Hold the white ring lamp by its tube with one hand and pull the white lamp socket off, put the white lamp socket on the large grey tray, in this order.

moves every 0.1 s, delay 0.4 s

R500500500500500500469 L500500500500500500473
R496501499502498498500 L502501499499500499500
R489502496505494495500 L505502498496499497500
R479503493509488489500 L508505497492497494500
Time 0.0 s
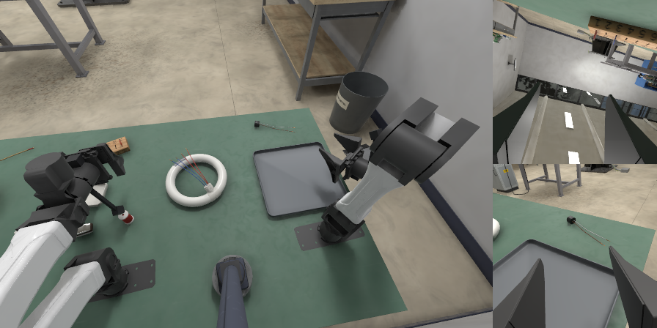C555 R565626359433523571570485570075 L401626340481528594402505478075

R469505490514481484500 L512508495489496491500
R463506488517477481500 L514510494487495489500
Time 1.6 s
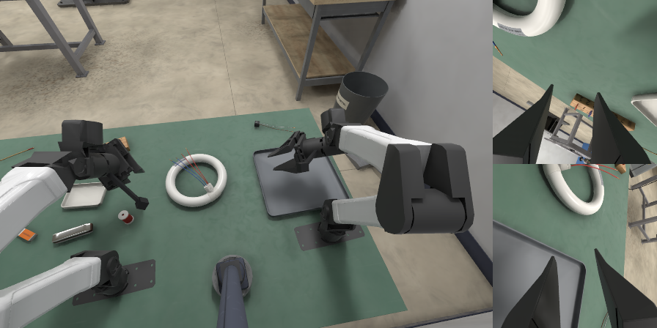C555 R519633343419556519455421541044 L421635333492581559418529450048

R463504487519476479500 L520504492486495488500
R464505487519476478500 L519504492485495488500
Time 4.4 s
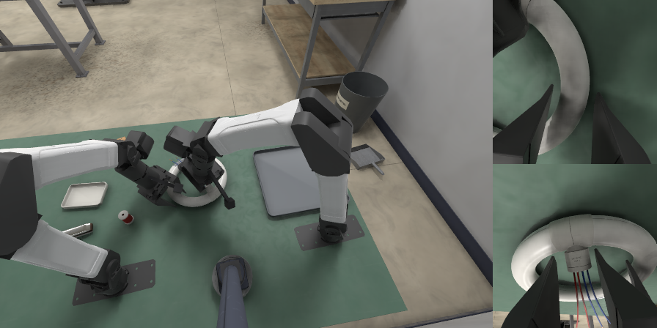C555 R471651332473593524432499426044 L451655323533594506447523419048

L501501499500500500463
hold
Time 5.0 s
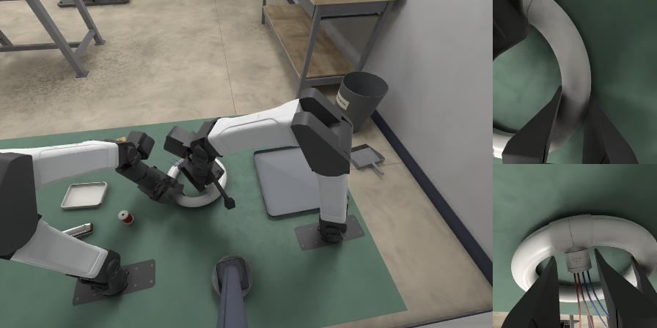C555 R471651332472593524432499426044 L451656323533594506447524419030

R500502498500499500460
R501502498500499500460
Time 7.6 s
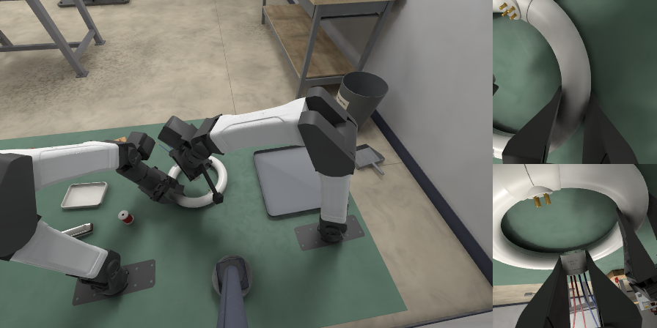C555 R460643338455582535432494427024 L451657320532595503446521418030

R545491500498496496500 L490504484493501506500
R556493499496496495500 L493503491496501504500
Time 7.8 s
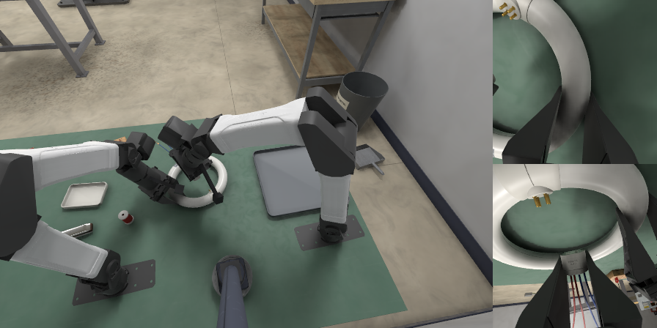C555 R460643338455582535432494427024 L451657320532595503446521418030

R561496498496495494500 L496502496498500502500
R565497498496495494500 L497501499499499501500
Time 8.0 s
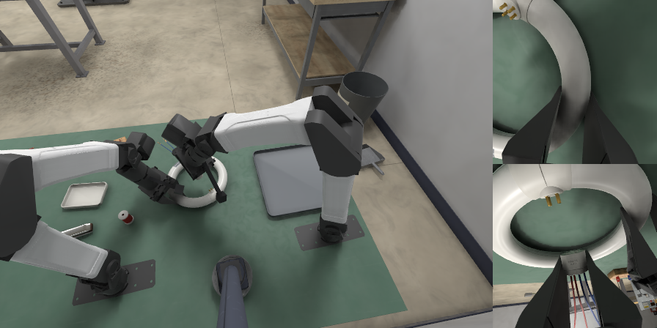C555 R463642339455583534432494427024 L451657321532595504446522419030

R568498498496495493500 L499500500500499501500
R568498498496495493500
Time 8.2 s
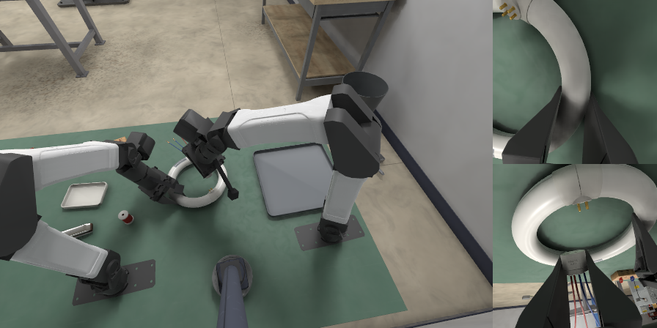C555 R472640339457584532434494425024 L452656322533594505446523419030

R568498498496494493500 L498501500
R567498499497494494500
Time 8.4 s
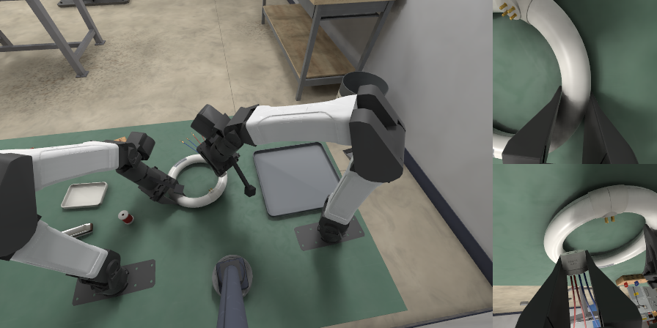C555 R481640339458586529436495424024 L452656322533594506447524419030

R567500499497494494500
R568503499496495493500
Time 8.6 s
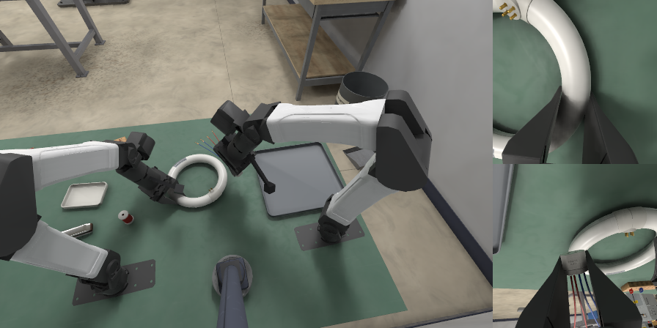C555 R497639339462589525438496421024 L452656322533594506447524419030

R568506499496495493500
R567510498497495493500
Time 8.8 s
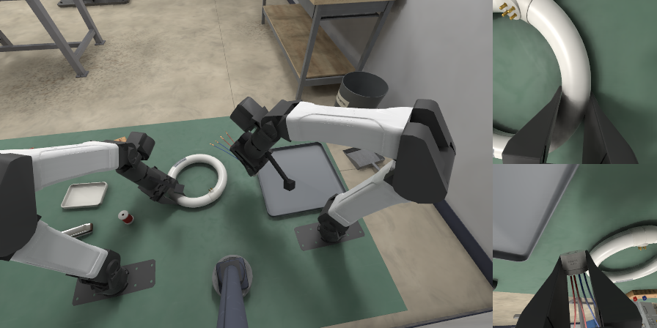C555 R509639339466591522441497419024 L452656323533594506447524418030

R564513498497494494500
R557518499497495494500
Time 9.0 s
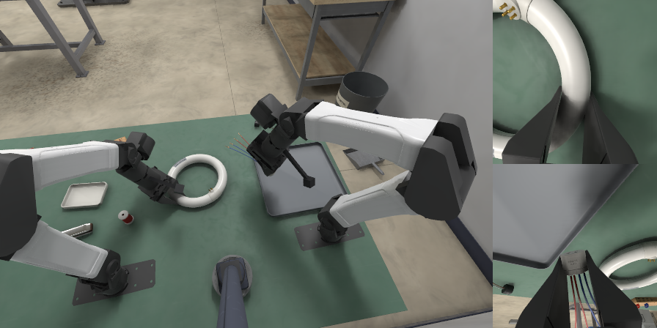C555 R522639339469593519444498417024 L452656323533594506447524418030

R548523500497495495500
R533528499
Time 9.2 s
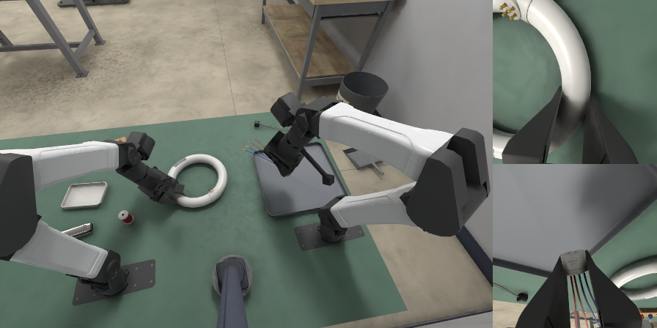C555 R535640339473595516446499416024 L452656323533594506447524418030

R518529498499498499500
R508524498
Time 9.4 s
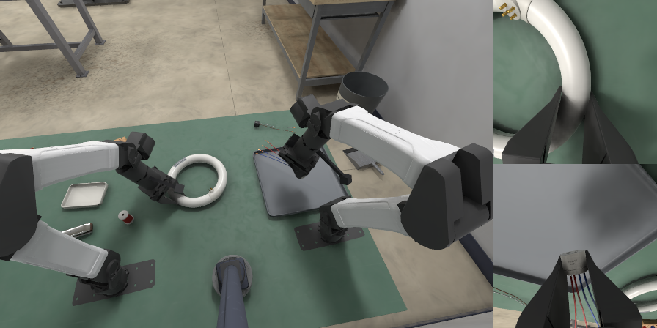C555 R547643339477596514449500414024 L452656323533594506447524418030

R503517499
R500511499
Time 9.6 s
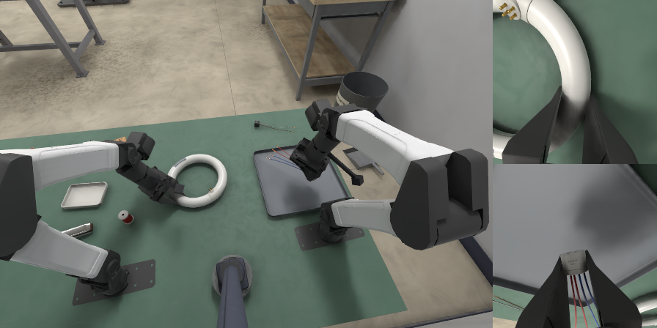C555 R555647339480597511452500412024 L452656323533594506447524418030

R499507500
R500504500
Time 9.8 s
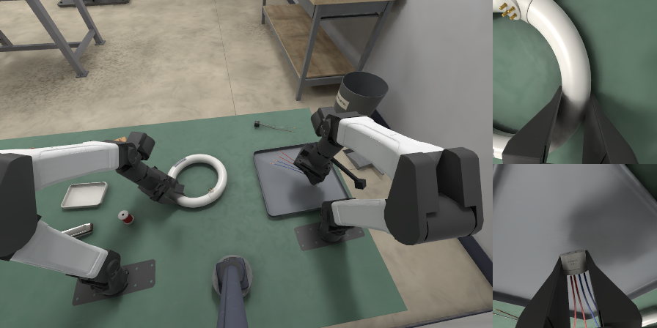C555 R558653339480597511452500412024 L452656323533594506447524418030

hold
hold
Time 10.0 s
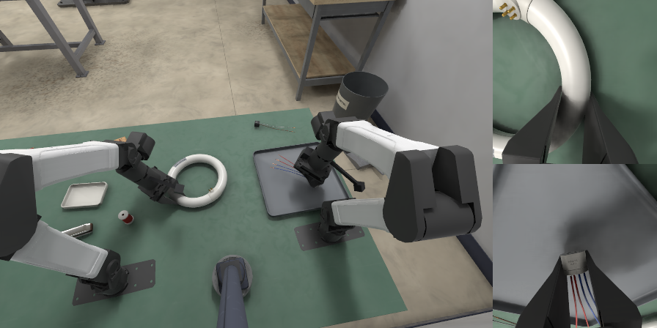C555 R559655339480597511453500412024 L452656323533594506447524418030

R499502500500500500520 L499501499500500501520
hold
